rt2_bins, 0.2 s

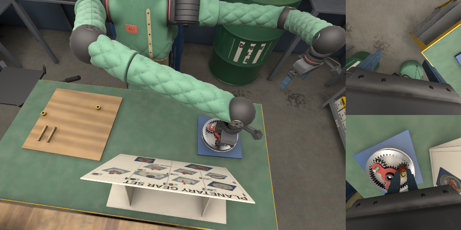R 749 394 66, -1 0 -100, 98 -20 -1, 18. L 494 704 129, 0 0 -100, 50 -87 0, 110. Camera 1044 203 746, -50 -1 -86, -4 100 2

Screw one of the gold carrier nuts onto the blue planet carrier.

0 127 128 128 128 126 43 255 128 128 128 128 128 128 0
